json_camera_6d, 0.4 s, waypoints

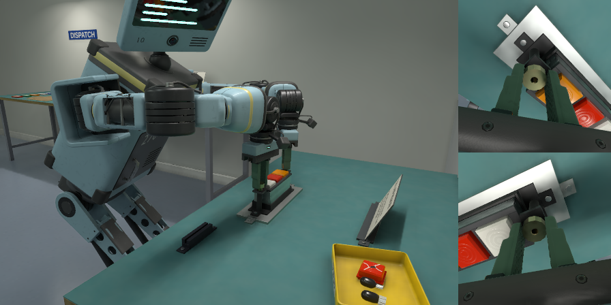R 87 84 942, -1 96 27, -66 20 -72, 25. L 187 38 1102, 0 96 28, 2 28 -96, 25. Base. Camera 442, 0 -96 -28
{"right": {"position": [0.087, 0.084, 0.942], "rotation": [0.751, 0.188, -0.633, -0.660, 0.200, -0.724], "gripper": 0.025}, "left": {"position": [0.187, 0.038, 1.102], "rotation": [1.000, -0.009, 0.016, 0.018, 0.278, -0.960], "gripper": 0.025}, "base": [0.000, 0.000, 0.000]}

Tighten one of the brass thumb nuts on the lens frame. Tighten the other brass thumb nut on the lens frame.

{"right": {"position": [0.088, 0.084, 0.943], "rotation": [-0.034, 0.264, -0.964, -0.999, -0.013, 0.032], "gripper": 0.019}, "left": {"position": [0.186, 0.039, 1.101], "rotation": [0.644, 0.210, -0.736, -0.765, 0.183, -0.617], "gripper": 0.019}, "base": [0.000, 0.000, 0.000]}
